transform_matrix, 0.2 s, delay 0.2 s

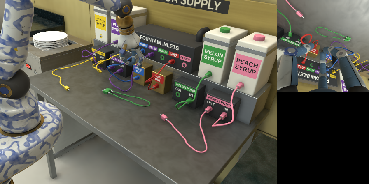R 508 -150 234, 30 3 -95, 1 100 3, 21, tips 0 -36 147, 8 5 147, -9 5 147. Base. Camera -230 -817 648, 66 57 -49, 67 -74 4
matrix: -0.954 0.009 0.299 0.508 0.018 0.999 0.028 -0.150 -0.299 0.032 -0.954 0.234; gripper: 0.021; thumb: 0.000 -0.036 0.147; index: 0.008 0.005 0.147; middle: -0.009 0.005 0.147
base: 0.000 0.000 0.000

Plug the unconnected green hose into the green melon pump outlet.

matrix: -0.940 -0.229 0.255 0.487 -0.229 0.973 0.030 -0.122 -0.255 -0.030 -0.966 0.205
